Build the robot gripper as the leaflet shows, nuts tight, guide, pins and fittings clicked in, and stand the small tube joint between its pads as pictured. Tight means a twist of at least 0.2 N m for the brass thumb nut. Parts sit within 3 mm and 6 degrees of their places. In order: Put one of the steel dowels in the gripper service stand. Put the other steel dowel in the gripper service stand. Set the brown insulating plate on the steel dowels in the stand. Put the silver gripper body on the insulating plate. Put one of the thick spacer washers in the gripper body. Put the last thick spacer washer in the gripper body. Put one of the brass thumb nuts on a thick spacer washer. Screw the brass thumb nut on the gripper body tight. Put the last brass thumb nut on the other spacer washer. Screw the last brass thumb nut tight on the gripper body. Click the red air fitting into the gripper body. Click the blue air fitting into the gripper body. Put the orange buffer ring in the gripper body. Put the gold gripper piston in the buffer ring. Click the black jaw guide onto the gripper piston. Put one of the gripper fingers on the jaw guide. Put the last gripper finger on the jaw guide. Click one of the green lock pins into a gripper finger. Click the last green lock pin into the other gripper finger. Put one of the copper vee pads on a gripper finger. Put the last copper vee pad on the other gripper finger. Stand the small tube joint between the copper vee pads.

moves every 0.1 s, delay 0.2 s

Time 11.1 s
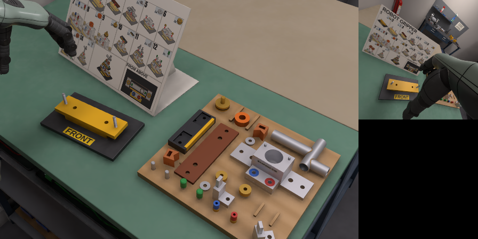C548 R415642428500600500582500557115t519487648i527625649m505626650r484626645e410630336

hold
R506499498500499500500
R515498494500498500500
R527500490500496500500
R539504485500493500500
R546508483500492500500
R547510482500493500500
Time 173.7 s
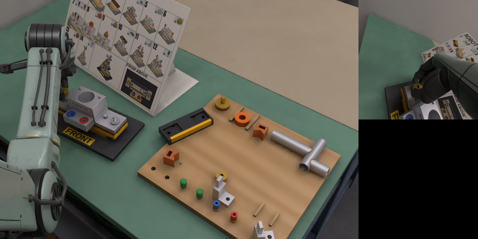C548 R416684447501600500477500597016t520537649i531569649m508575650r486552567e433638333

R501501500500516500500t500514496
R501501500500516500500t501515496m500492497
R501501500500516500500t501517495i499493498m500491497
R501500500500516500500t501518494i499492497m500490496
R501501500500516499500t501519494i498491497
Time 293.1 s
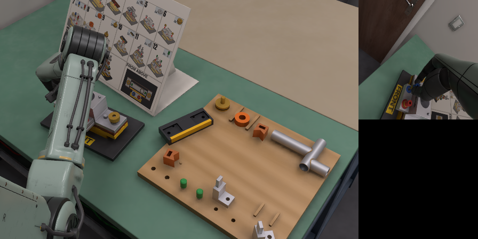C548 R424678430506599513422497563001t520542649i522570650m508554576r487552567e439643324

R501505498
R500504500
R500503500
R500503500
hold
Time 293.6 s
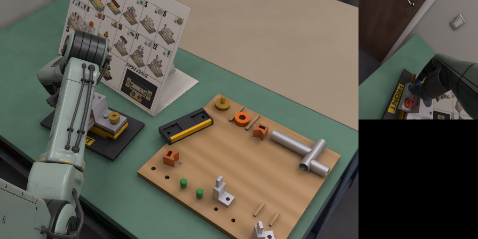C548 R425680429506599513422497563001t520542649i522570650m508554576r487552567e439643323

hold
R500500500
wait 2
R500502500
R500504500
R500504500
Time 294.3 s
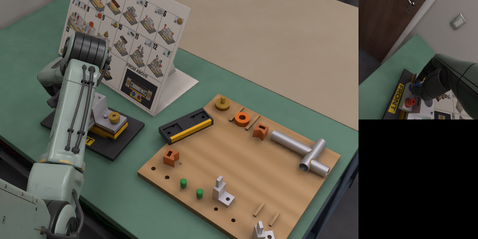C548 R425681429506599513422497563001t520542649i522570650m508554576r487552567e439643323

R500502500t500507498
R500502500
R500503500
R500504500
R500505500
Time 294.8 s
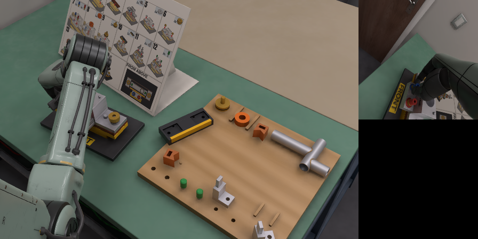C548 R425683429506599513422497563000t520542649i522570650m508554576r487552567e439643323

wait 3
R500502500
R500500500
R500498500
R500497500
R501497500
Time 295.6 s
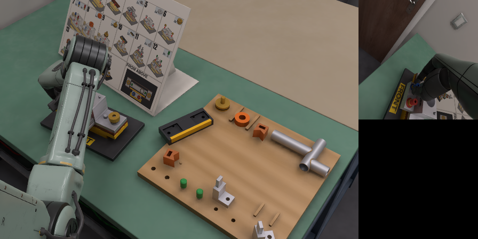C548 R425683429506599513422496563000t520542649i522570650m508554576r487552567e439643323

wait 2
R500499500
R500500500t501505498i501494498
R500500500t500502499i500498499
Rt500499500i500501500
R500500500
Rt500499500i500501500
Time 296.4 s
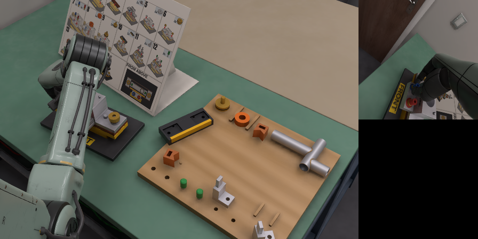C548 R425683429506599513422497563002t520541649i522571650m508554576r487552567e439643323

Rt500499500i500501500
Rt500497500i499503500
Rt500495500i499505500m500499503r500499503
Rt500496500i499504500m500497505r500499506
Rm500499509r500499506
Rm500501506r500499507
Rm500500504r500499506
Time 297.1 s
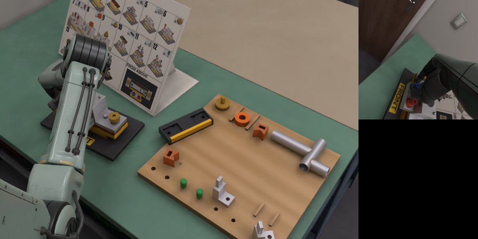C548 R425683429506599513422497563009t520536649i521576650m508552580r487550572e439643323

Rm500499504r500499505
Rm499500503
Rm499500503r500499501
R500498500m500501502
R500489500
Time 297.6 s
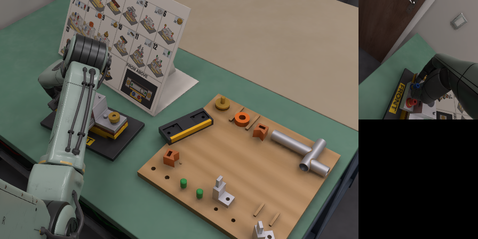C548 R425683429506599513422497563009t520536649i521577650m508552588r487549579e439643323

R501479500t500499500i500501500
R505474500500502500500t500495500i500504500
R511474500500504500500t500492500i499508500
R522479501499508500500t500490500i499510500
R534484503498513501500t500490500i499510500
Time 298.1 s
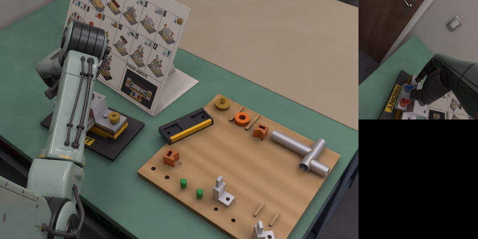C548 R426674429506599513424496565014t520533649i521579650m508552590r487548580e440643324

R542491504498516501500
R546497504498517501500
R546502503499518501500
R546506503499518500500
R546509503499518500500
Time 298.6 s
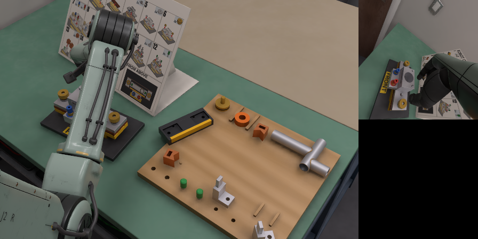C548 R447668431507599509444497583031t519522649i520590650m508552590r487548580e444642325

R546510504499518501500
R547511504499517501500
R547511503499517501500
R547512503499518501500
R547512503500518500500
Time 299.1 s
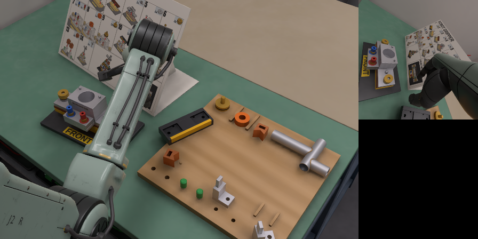C548 R473673432506600504474498597031t520522649i520591650m508552590r487548580e450641325

R546512504500518500500
R546513503500518501500
R547513503500518501500
R547513503500518501500
R546514503500518501500
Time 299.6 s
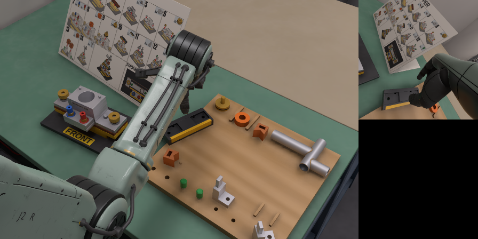C548 R498680433504600501509499600031t520522649i520591650m508552590r487548580e457639328

R547514503500518500500
R547514503501518500500
R544515503501517500500
R536516503501514500500
R525514502501509500500
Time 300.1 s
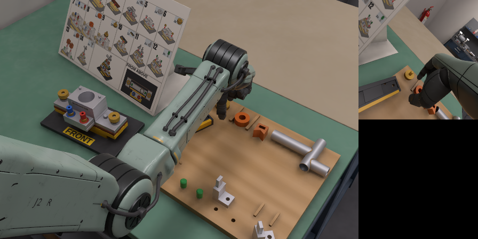C548 R524687434500600500542500591031t520522649i520591650m508552590r487548580e466633333

R513509501500505499500
R503503500500502499500
hold
hold
hold
